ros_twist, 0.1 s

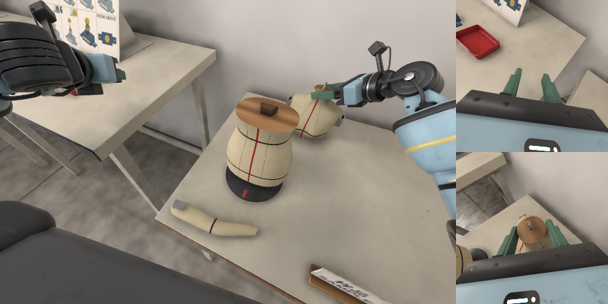R 774 -111 158, 52 67 -53, 79 -61 0, 56. L 546 416 246, 76 33 -56, 39 -92 -1, 42. Base. Head 17 51. Camera 223 22 479, 60 18 -78, 29 -96 0

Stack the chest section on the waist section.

right_twist: {linear: {x: -0.007, y: -0.008, z: 0.024}, angular: {x: 0.00, y: 0.00, z: 0.00}}
right_gripper: {position: 0.046}
left_twist: {linear: {x: 0.000, y: 0.000, z: 0.000}, angular: {x: 0.00, y: 0.00, z: 0.00}}
left_gripper: {position: 0.042}
cmd_vel: {linear: {x: 0.000, y: 0.000}, angular: {z: 0.00}}
head: {pan: 0.00, tilt: 0.00}
